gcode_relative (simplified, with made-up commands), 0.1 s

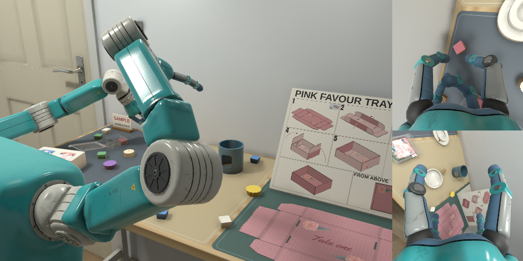R 338 -305 310, 73 13 -67, 42 -86 28, 126, tips 0 -73 123, 72 0 123, 0 72 123, -72 0 123. L 662 57 76, 51 -29 -81, -50 -86 -1, 43, tips 0 28 123, 28 0 123, 0 -29 123, 17 0 79. Base. Camera -323 -848 540, 76 54 -35, 57 -82 -2

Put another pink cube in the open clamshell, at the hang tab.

T2 G91 G1 X9.2 Y-9.4 Z-2.8 A0.0 B0.2 C-2.2 S43.5
